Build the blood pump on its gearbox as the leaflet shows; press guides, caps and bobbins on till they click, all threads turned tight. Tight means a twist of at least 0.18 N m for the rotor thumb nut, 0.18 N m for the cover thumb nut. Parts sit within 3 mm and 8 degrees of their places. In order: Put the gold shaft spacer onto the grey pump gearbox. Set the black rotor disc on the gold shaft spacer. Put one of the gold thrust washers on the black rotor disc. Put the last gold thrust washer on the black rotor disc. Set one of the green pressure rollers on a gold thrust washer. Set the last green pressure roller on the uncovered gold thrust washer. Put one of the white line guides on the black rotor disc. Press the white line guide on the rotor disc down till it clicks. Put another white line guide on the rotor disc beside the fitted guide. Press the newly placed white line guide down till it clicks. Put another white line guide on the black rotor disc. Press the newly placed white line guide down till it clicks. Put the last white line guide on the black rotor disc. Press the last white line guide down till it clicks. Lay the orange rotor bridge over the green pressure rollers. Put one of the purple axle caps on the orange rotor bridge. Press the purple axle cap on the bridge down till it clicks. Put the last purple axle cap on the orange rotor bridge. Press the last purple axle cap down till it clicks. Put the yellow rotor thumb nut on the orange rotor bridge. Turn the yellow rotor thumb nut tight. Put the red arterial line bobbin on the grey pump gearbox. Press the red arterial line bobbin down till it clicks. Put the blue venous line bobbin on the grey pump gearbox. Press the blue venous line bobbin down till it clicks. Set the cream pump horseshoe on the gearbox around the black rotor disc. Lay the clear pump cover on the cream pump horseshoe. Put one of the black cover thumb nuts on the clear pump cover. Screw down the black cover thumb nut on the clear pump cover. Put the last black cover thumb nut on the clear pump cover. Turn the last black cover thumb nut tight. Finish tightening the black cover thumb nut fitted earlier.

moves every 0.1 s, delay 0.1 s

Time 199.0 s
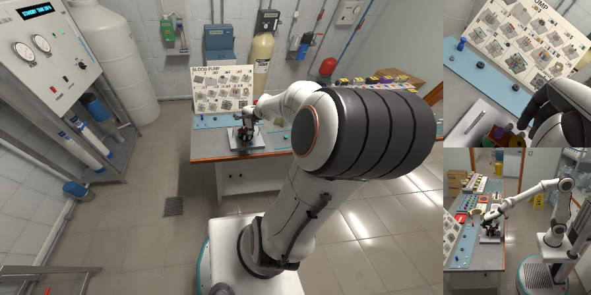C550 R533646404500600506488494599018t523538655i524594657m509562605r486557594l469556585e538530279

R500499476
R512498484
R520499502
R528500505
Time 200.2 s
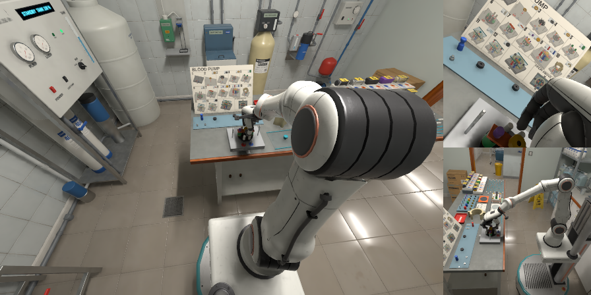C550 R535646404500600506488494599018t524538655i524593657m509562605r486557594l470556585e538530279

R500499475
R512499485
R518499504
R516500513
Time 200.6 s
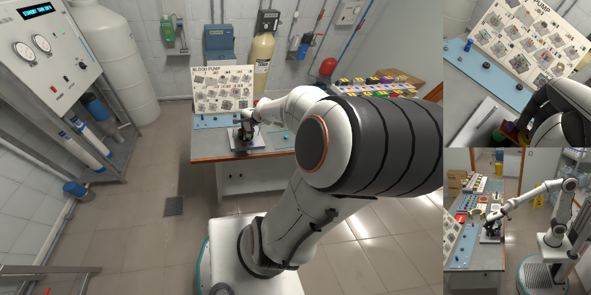C550 R535646399500600506488494599015t524540654i526590655m509562606r486557594l470556585e538530275

R514499512500500499500i498503501
R512499507500494499500i498505502
R512498505500488500500i497507503
R512498505500486500500i496509503
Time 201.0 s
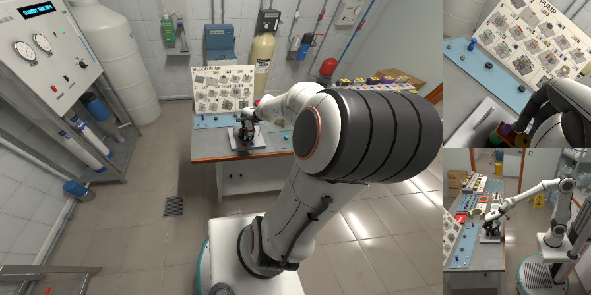C550 R536647401500600504480496598013t524540654i527588654m509562606r486557594l470556585e539530278

R512498505500485500500i496510504
R509498505500485501500i497506502
R500500501500485501500i500498500
R499499500500484501500
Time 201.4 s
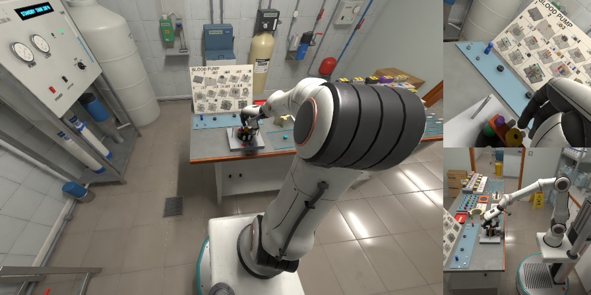C550 R538646402500600504454496589018t524540654i524596657m509562606r486557594l470556585e541532284

R500499500500485501500
R500499500500491501500
Ri500499499
hold
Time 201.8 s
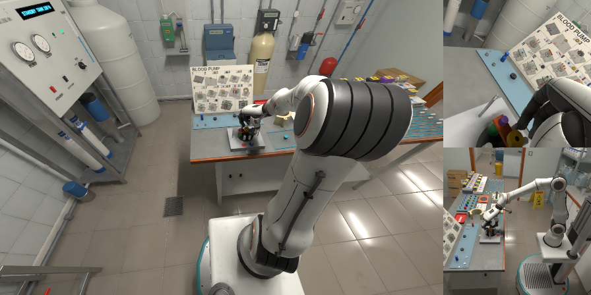C550 R538646402498600504442496581017t525540654i524594657m509562605r486557594l470556585e542533287

hold
R500500499500493500500i500499500
R500500499500486500500
R501500500500484500500
R500499500500484500500
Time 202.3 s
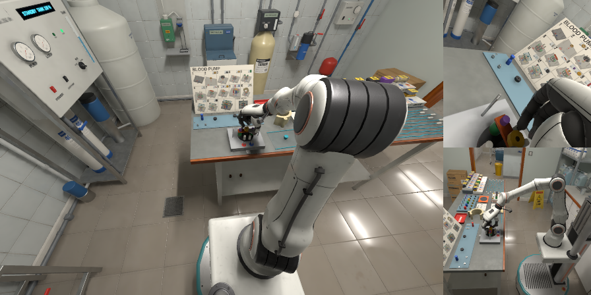C550 R538646402498600504432496573016t525540654i524594657m509562605r486557594l470556585e544534292

R500499499499484500500
R500500499499485500500
R500500500500491501500
hold
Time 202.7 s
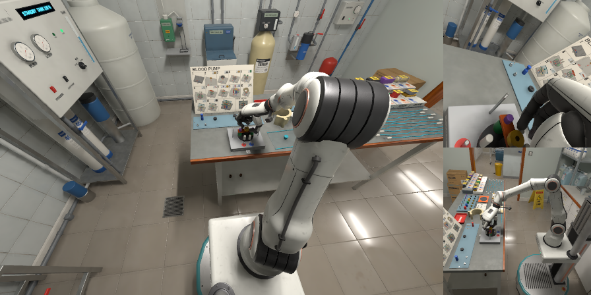C550 R537646402497600503418496557016t525540654i524594657m509562605r486557594l470556585e546536296

hold
R500501499499500500500t500502500i501497500
R500502499498500499500t500504500i501495500
R499502499i501495500
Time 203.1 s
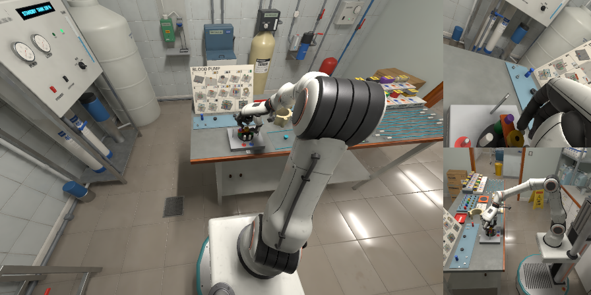C550 R537647402497600502416496555015t525541654i525592657m509562605r486557594l470556585e546537298

Rt499500500i500495500
R500499499t500498500i500499500
Rt501508497i501491496m500500498r500501498l501500498
Rt502519492i503482490m500499495r500500496l501500496
Rt502520492i503481490r500500496l501501496
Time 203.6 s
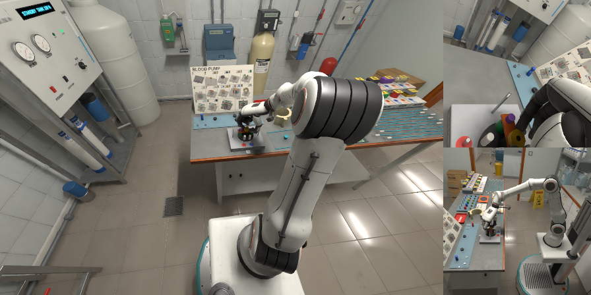C550 R537647402497600501416497555011t524543654i525588656m509562604r486557593l470556584e546537298

Rt502516494i503484493m500500495r500500496l501501496
Rt502514495i502487494m500500495r500500496l501501496
Rt503517494i503484493r500500496
Rt503519492i503482491m500500496r500501496l500501497
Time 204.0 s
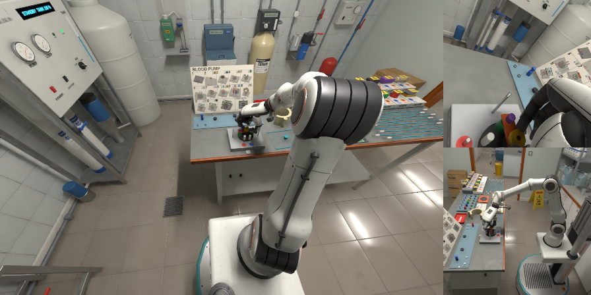C550 R537647402497600501416497555009t524544654i525587656m509561597r486557587l470557578e546537298

Rt503522490i504479489m500500496r500501496l500501497
Rt504524489i505477487m500500496r500501496l500501497
Rt504525489i505476487m500501496r499501496l500501497
hold
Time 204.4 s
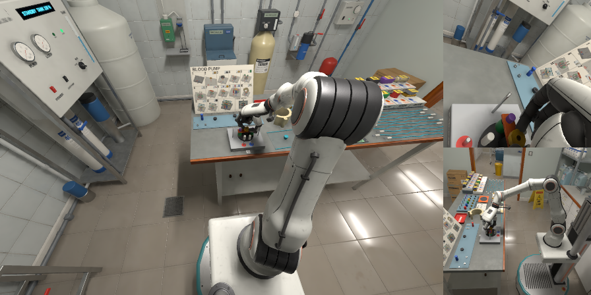C550 R537647402497600501416497554008t523544654i525587656m509561592r486558582l470558574e546537298

R500499499500502500500m500502498r499502498l500501498
R501499499500508500500
R501499499500515500500m500502498r500502499
R501499498501518500500
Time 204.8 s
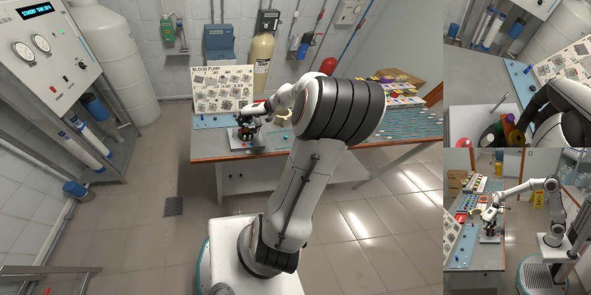C550 R537647402497600501423497564010t522544654i525587656m509563590r486560580l469559572e545536295

R501499498501518500500
R501499499500517500500
R500499498500517500500
R499499498501518500500
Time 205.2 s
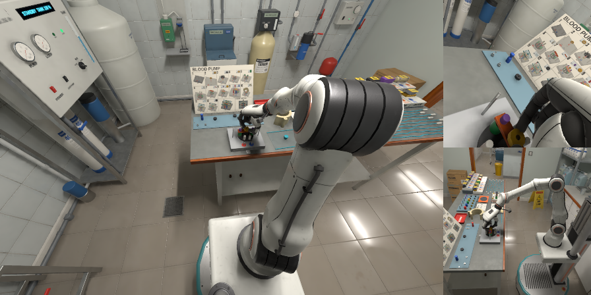C550 R538647402498600502442497582009t521545654i525586656m509564589r486560580l469559572e543533289

R500499498501518500500t508525488r499501499
R500498498501517499500
R500499498500518499500
R501499498500518499500
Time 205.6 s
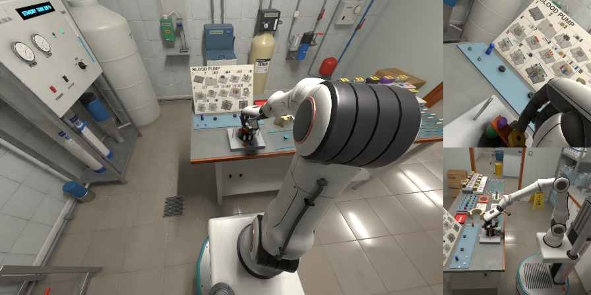C550 R538647402498600503467497594008t519546653i526586656m509564589r485561579l469559572e540531283

R501499498500517499500
R501499498500516499500
R502499498501515500500t513524489i503478488
R501499499500495500500
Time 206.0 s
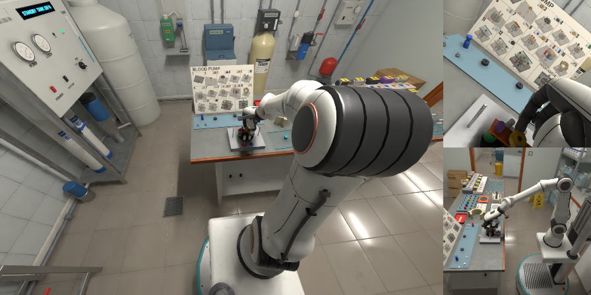C550 R538647402500600503489497599007t516546653i530585656m509564589r485561579l469559572e539530279

Rt515524489
Ri492478486
hold
Rt511524488
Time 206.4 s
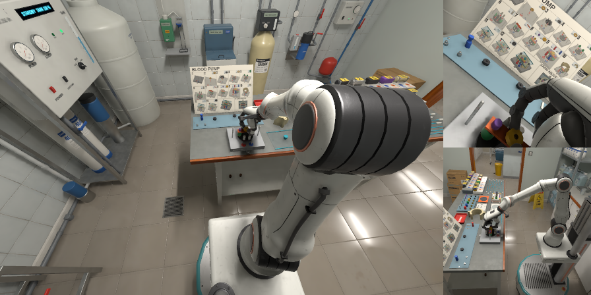C550 R538647402499600503480497598007t519546654i530585656m509564589r485561579l469559572e539531280

Rt514524487i500478487
Rt509514494i500487494
R501499499t501502500i501498500
R502498499t501500500i503500500l500500501
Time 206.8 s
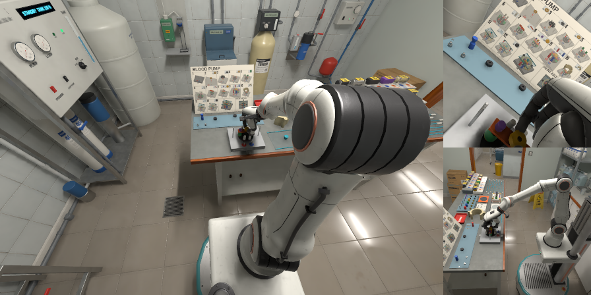C550 R538647402499600502478498598009t518544654i526585656m509564589r485561579l469559572e539531281

Rt501500500i502501500l500500501
Rt501499500i501502500l501500500
Rt501498500i501502500l501500500
Rt503495500i500506500m500498505r500499502l500499502
Rt505495500i498507500m500499508r500499506l501496505
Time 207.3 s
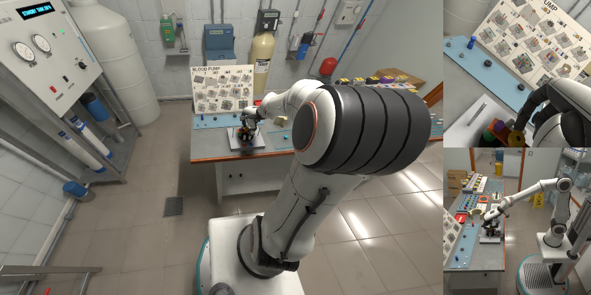C550 R538647402499600503479497598013t518542654i529589657m509564589r485561579l469559572e539531280

Rt505498500i497505500m500499508r501497510l501498506
R501498499i497501500m500500509l502497506
Rm500500508r500500505l502498504
Ri498499500m500499507r500500503l501498504
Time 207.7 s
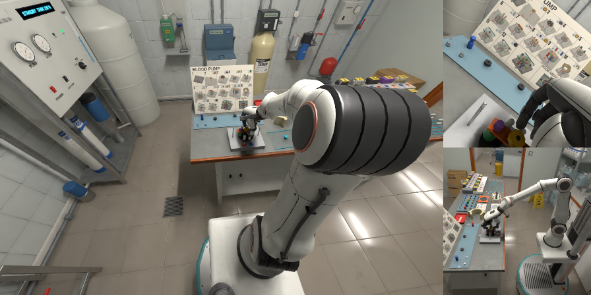C550 R538647402499600503480497598018t524539654i526594656m509563600r486558589l470555580e539531280

Rr500500503
hold
Rm500500501r500499502l500501502
R499500499t501505500i501495500
R499500499501500500500
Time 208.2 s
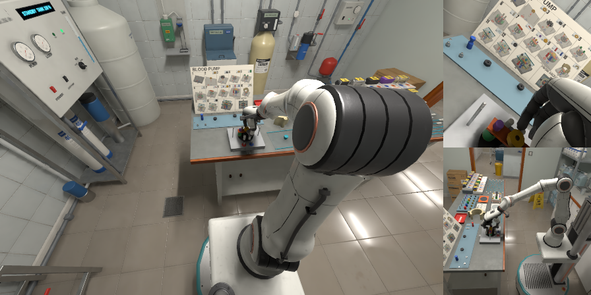C550 R538647402499600503480497598017t524539654i524594657m509562605r486557593l470555583e539531280

R499500499502500500500i501495500
Rt500498500i500495500
R500500499t500501499i500496498
Rt501512495i502487493m500500496r500501497l501501498
